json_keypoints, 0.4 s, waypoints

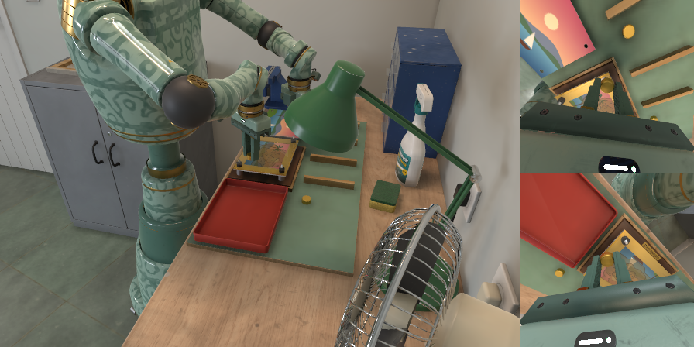R 318 -95 989, -2 0 -100, -81 59 1, 23. L 409 102 988, 0 -1 -100, 78 -63 1, 24. Base. Camera 584 -968 1534, -22 80 -56, 97 26 -1
{"right": {"points": [320.0, -94.8, 1109.5, 335.6, -107.4, 989.2, 300.6, -81.9, 989.8]}, "left": {"points": [408.6, 103.3, 1107.7, 426.0, 88.4, 987.9, 392.0, 115.7, 987.5]}, "base": [0.0, 0.0, 0.000]}

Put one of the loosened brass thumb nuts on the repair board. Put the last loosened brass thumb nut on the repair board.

{"right": {"points": [367.0, -112.0, 1109.3, 365.7, -128.0, 989.2, 365.7, -94.8, 989.4]}, "left": {"points": [429.6, 129.3, 1108.4, 440.5, 115.1, 988.6, 419.5, 141.0, 988.2]}, "base": [-0.1, 0.0, 0.000]}
